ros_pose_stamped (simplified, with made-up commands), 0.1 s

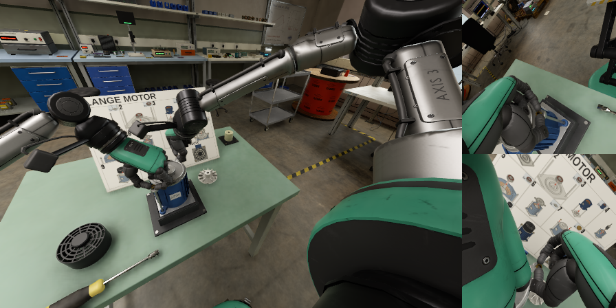R 523 -135 161, -1 0 -100, 100 4 -1, 1, tips 17 34 105, 19 56 108, 7 45 63, -10 41 57, -22 42 51. L 435 -45 163, 1 0 -100, 51 86 0, 2, tips 17 -34 107, 19 -56 108, 7 -45 64, -10 -41 57, -21 -41 51. Base. Head -33 32. Camera 136 -49 491, 62 -47 -63, -55 -83 8
right_pose: {position: {x: 0.5231, y: -0.1345, z: 0.1613}, orientation: {x: -0.691, y: -0.723, z: 0.004, w: 0.003}}
right_gripper: {position: 0.0013}
right_thumb: {thumb_x: 0.0166, thumb_y: 0.0343, thumb_z: 0.1055}
right_index: {index_x: 0.0187, index_y: 0.0564, index_z: 0.1080}
right_middle: {middle_x: 0.0066, middle_y: 0.0450, middle_z: 0.0629}
right_ring: {ring_x: -0.0098, ring_y: 0.0413, ring_z: 0.0571}
right_little: {little_x: -0.0218, little_y: 0.0418, little_z: 0.0511}
left_pose: {position: {x: 0.4349, y: -0.0449, z: 0.1625}, orientation: {x: 0.265, y: 0.964, z: 0.000, w: 0.005}}
left_gripper: {position: 0.0018}
left_thumb: {thumb_x: 0.0172, thumb_y: -0.0336, thumb_z: 0.1066}
left_index: {index_x: 0.0186, index_y: -0.0561, index_z: 0.1082}
left_middle: {middle_x: 0.0066, middle_y: -0.0447, middle_z: 0.0636}
left_ring: {ring_x: -0.0095, ring_y: -0.0414, ring_z: 0.0570}
left_little: {little_x: -0.0215, little_y: -0.0407, little_z: 0.0515}
base: {forward: 0.0000, left: 0.0000, turn_left: 0.000}
head: {pan: -0.584, tilt: 0.565}

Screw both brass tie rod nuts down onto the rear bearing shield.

right_pose: {position: {x: 0.5248, y: -0.1343, z: 0.1599}, orientation: {x: -0.609, y: -0.794, z: 0.004, w: 0.002}}
right_gripper: {position: 0.0048}
right_thumb: {thumb_x: 0.0166, thumb_y: 0.0319, thumb_z: 0.1066}
right_index: {index_x: 0.0187, index_y: 0.0586, index_z: 0.1081}
right_middle: {middle_x: 0.0066, middle_y: 0.0448, middle_z: 0.0631}
right_ring: {ring_x: -0.0099, ring_y: 0.0419, ring_z: 0.0575}
right_little: {little_x: -0.0209, little_y: 0.0415, little_z: 0.0509}
left_pose: {position: {x: 0.4364, y: -0.0444, z: 0.1621}, orientation: {x: 0.154, y: 0.988, z: 0.000, w: 0.004}}
left_gripper: {position: 0.0054}
left_thumb: {thumb_x: 0.0172, thumb_y: -0.0306, thumb_z: 0.1066}
left_index: {index_x: 0.0176, index_y: -0.0591, index_z: 0.1082}
left_middle: {middle_x: 0.0066, middle_y: -0.0447, middle_z: 0.0637}
left_ring: {ring_x: -0.0097, ring_y: -0.0409, ring_z: 0.0574}
left_little: {little_x: -0.0211, little_y: -0.0407, little_z: 0.0514}
base: {forward: 0.0001, left: 0.0000, turn_left: 0.000}
